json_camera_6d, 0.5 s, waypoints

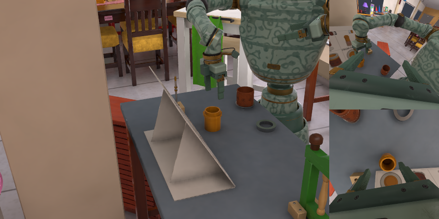R 184 -67 1428, 10 88 46, 41 38 -83, 79. L 419 -263 1311, -75 6 66, 58 -44 69, 110. Base. Camera 751, -6 -89 -46
{"right": {"position": [0.184, -0.067, 1.428], "rotation": [0.905, -0.277, 0.324, 0.413, 0.384, -0.826], "gripper": 0.079}, "left": {"position": [0.419, -0.263, 1.311], "rotation": [-0.328, -0.898, -0.293, 0.578, -0.436, 0.689], "gripper": 0.110}, "base": [0.000, 0.000, 0.000]}

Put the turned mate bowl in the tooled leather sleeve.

{"right": {"position": [0.172, -0.059, 1.418], "rotation": [0.873, -0.269, 0.407, 0.484, 0.374, -0.791], "gripper": 0.079}, "left": {"position": [0.419, -0.264, 1.311], "rotation": [-0.327, -0.899, -0.293, 0.579, -0.435, 0.690], "gripper": 0.110}, "base": [0.000, 0.000, 0.000]}
